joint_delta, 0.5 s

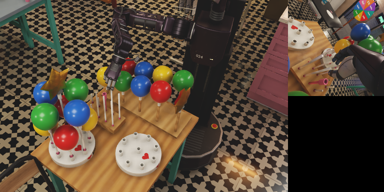R joints 131 83 -124 116 66 -64 34, 474 -369 251, 8 -17 -98, 100 2 8, 24, tips 13 21 104, 20 57 105, 5 57 105, -8 33 56, -18 33 50. Torso joints 599. Base. Camera 1314 43 1204, -65 -20 -74, -34 94 4

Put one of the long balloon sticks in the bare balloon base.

R478505493500479523509491t500506500i500496500m500496500r500500500l500500500
